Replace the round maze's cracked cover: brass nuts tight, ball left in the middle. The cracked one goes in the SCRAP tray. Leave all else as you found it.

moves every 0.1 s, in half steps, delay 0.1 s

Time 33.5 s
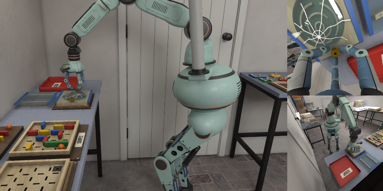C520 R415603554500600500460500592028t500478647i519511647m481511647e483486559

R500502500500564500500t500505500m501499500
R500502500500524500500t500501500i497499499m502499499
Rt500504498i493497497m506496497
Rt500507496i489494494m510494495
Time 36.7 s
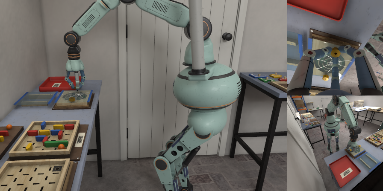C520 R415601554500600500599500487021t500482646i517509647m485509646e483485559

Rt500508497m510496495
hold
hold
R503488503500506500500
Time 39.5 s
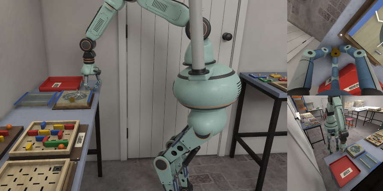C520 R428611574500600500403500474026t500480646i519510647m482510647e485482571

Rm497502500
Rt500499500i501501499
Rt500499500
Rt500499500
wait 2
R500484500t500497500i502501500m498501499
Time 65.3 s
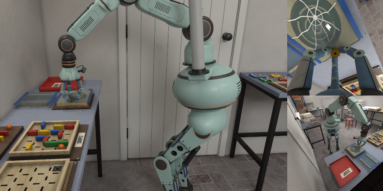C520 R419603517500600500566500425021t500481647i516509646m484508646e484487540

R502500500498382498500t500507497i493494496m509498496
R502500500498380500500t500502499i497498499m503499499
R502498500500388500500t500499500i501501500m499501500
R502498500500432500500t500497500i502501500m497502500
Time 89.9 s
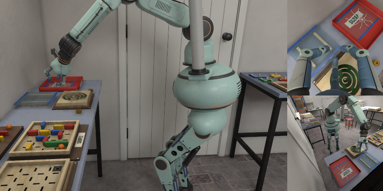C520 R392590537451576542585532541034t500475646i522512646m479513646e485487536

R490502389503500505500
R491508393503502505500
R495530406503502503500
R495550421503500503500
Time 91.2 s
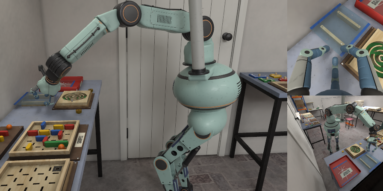C520 R390602508449573545585534541034t500475646i522512646m479513646e484509518

R502530498497500497500
R501530506
R499520514
R499514520
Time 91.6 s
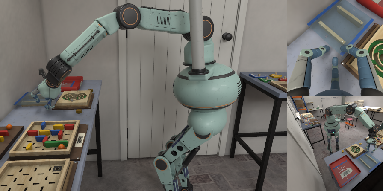C520 R390606508450574544585533541034t500475646i522512646m479513646e484511518

R499508524t500505500i496498500m504497500
R499502524
R499500522t500505500i496498500m504498500
R500498516502500502500t500505500i496498500m504498500
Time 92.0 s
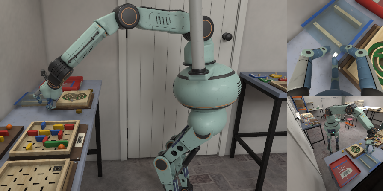C520 R390608514450574544585533541026t500479646i519510646m482510647e482510521

R502498509505500507500t500504499i494498498m506497498
R505496503509500512500t500516492i479488488m521488487
R507494497513500515500t500527483i467481473m534481472
R508492494516500518500t500525483i470483474m534481471
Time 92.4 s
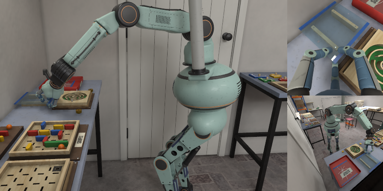C520 R390607516445568548583537543007t500489643i508502641m487507645e483510520

R506492491518500519500t500515491i483492488m527484479
R506492493518500520500t500513493i484494491m524485482
R506492493518500520500t500517490i480492486m527484477
R505494495516500518500t500526481i470487472m535479463
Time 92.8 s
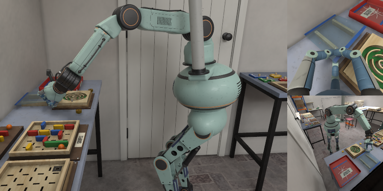C520 R391605514437554555577542547001t500491642i506499639m491506644e484512516

R505494495515500516500t500527479i468486469m535479462
R503496497508500510500t500528478i467486467m535478461
Ri467486468
hold
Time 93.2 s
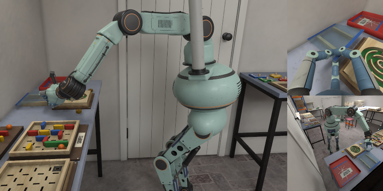C520 R392603514431540560572547552000t500492642i506499639m493505643e485517513

R502502502500500498500
hold
hold
hold
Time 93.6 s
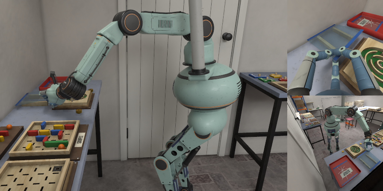C520 R392603514431540560572546552000t500492642i506499640m493505643e485517513

R503500497506500508500
R506498493515500516500
R508492494516500518500m534479462
R505486497515500516500
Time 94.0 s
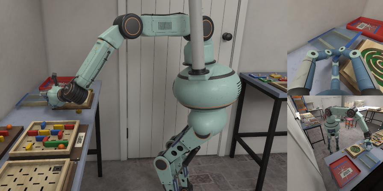C520 R393603513428530562568548555000t500492642i506498640m494505643e486520512

R504480499513500513500
R504476499510500510500m533479463
R505470497508500510500
R508466500508500510500
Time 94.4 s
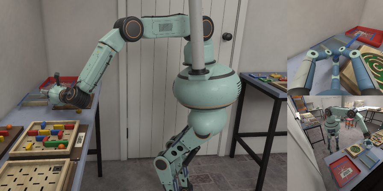C520 R394597513425517564563550560000t500492642i506498640m495506642e487523510

R512464501508500508500
R514466501507500506500
R514472501
R514478501
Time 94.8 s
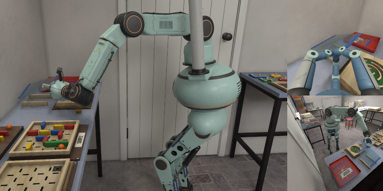C520 R397589513425511565560550562000t500492642i506498640m496506642e487517510

R510486500
R506492501
hold
hold
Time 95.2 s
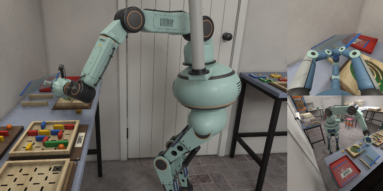C520 R398587514425511565561550562000t500492642i506498640m496506642e488514510

hold
R514500501500502502500
R532502503498502502500
R558504507497502503500
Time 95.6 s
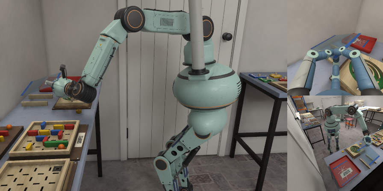C520 R401588514425511565561551561000t500492642i506498640m496506642e488512509

R581506512495504503500
R595508515493504503500
R597506514495504503500
R591510515495506503500
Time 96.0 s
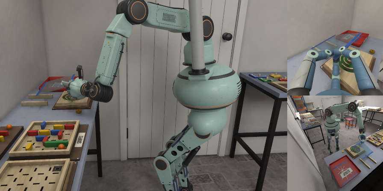C520 R421589517426512566561554558000t500492642i506498640m496506642e492504506

R583518513495506505500
R559528509495504503500
R536534504
R516534504
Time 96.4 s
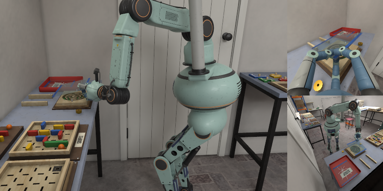C520 R434595519427513567561557555000t500492642i506498640m496506642e494504503

R506530501
R502518500
hold
hold
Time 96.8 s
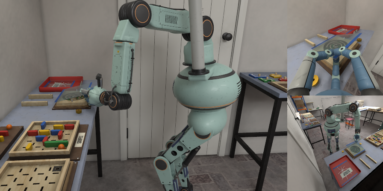C520 R435599519427513568561557555000t500492642i506498640m496506642e494508502

hold
hold
R500502502498498502500
R502506502
R502508502499498496500
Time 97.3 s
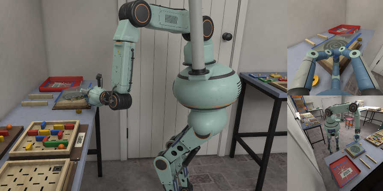C520 R435599519427514567561558554000t500492642i506498640m496506642e494508502

R500508500501498488500
R500506500502500482500
R500506502503500476500
R498506502502500472500
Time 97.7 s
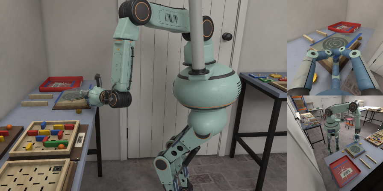C520 R435601519428520567566551555000t500492642i506498640m495505642e494506503

R498506500502500472500
R500508500502500472500
R498508500501500476500m534478462
R498506500502500480500m535478461
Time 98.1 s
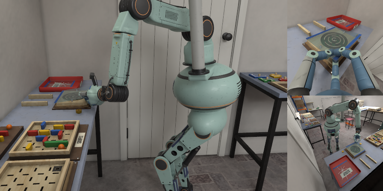C520 R435603520433533567574536556000t500492642i505499640m493505644e494501505

R498504502501500486500m536478459
R498504502500500492500
hold
hold
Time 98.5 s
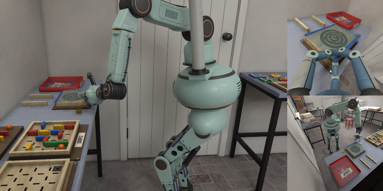C520 R435603520436537567577531556000t500492642i505499640m492505644e494499506

R500504500t500525481i472487473m534480464
R500502500499500496500t500511493i487495491m519488484
R500500500495502497500t500492502i507508504m497501499
R498498502492502498500t500485504i516512507m488506502
R497494503492502498500m487508503
R499492504490504500500t500490503i512508504m486508503
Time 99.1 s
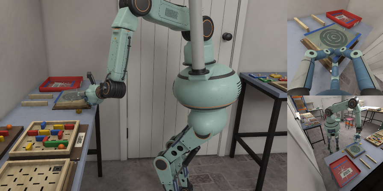C520 R435603520437540566577532555009t500485644i510504643m489506644e494498506

R503494507487506501500t500497501i505503501m487506503
R506496508487506501500m489505502
R511502507487504501500m491504502
R513508505487504501500m492504502
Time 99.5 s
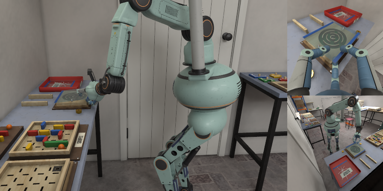C520 R436601521439545565579536549031t500476647i521511646m480511646e494493509

R514512503487506501500m492505503
R509512504491506504500m497501502
R508512502493504503500m500500501
R506512501496502501500m500500501
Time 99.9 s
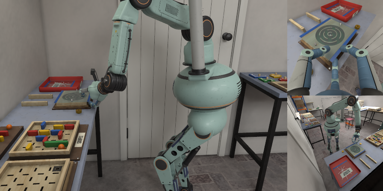C520 R439604522440550563580542542035t500476647i521512646m476514647e494492509

R510508502m500500501
R514504503m499500501
R518498502m502499499
R518494500m503498499
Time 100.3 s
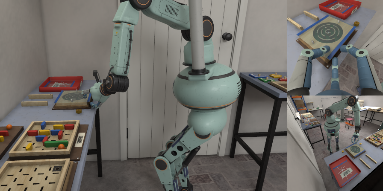C520 R441605522441551563580543541034t500476647i521512646m476514648e495492509

R512496501
hold
hold
hold
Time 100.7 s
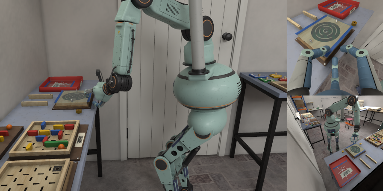C520 R443605522441551563580543541032t500476647i521512646m479512647e495491508

hold
R503482495t500497500i502502500m498501499
R503466488498500500500
R497458479487502493500t500498500m498501500
R490460473473506484500
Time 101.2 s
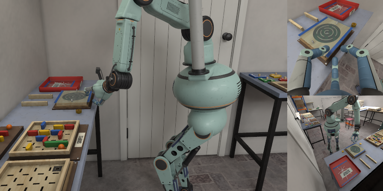C520 R444600520441552562581543540036t500474647i522513646m478513646e498484510

R482472471461508475500
R476486470454510467500
R471494467451512464500
R469496464451512464500
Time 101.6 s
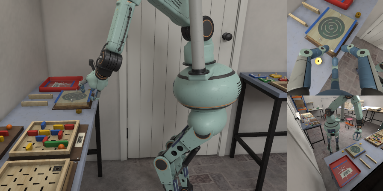C520 R441595514455575548589537525037t500474647i523513646m477513647e499474518

R469498464451512464500
R467500464451514462500
R470504469453514463500
R476512472457512464500
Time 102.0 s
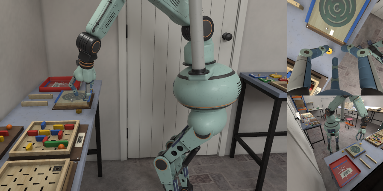C520 R434595504486598516599514504037t500474647i523513646m477513647e494474529

R484524480472508477500
R491530488
R499522494498500498500
hold
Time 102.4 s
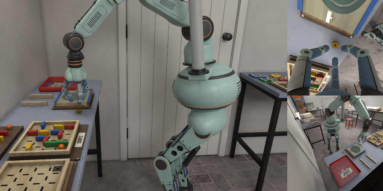C520 R431600499499600500600501498037t500473647i523513646m477513647e489481531

hold
R500500502
hold
hold
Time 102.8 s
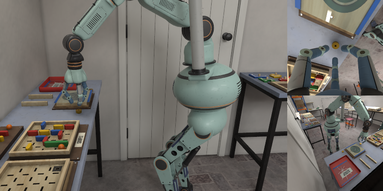C520 R431600500500600500600500498037t500473647i523513646m477513647e489481531

R502510500
R502522500
R502534500
R502542500t500505500i496498500m505497500
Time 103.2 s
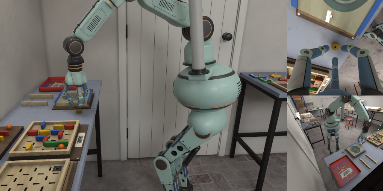C520 R431605500500600500600500498037t500473647i523513646m477513647e488484530

R500536500
R502528500t500505500i496498500m505497500
R500514500t500505500i496497500m505497500
R500508500t500505500i496497500m505497500
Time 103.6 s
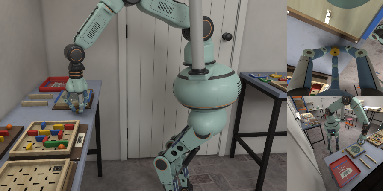C520 R431611500500600500600500498026t500479647i519511646m482510647e486487529

Rt500505500i496497500m505497500
Rt500502499i498499499m503499498
Rt500504497i494497497m507496496
Rt500508496i490494495m510494494
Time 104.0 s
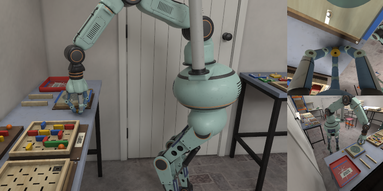C520 R431611500500600500600500498022t500481647i518510647m484509647e486488529

Rt500509496i489493494m511493494
hold
R500498500
R500488500i489494495m511494495
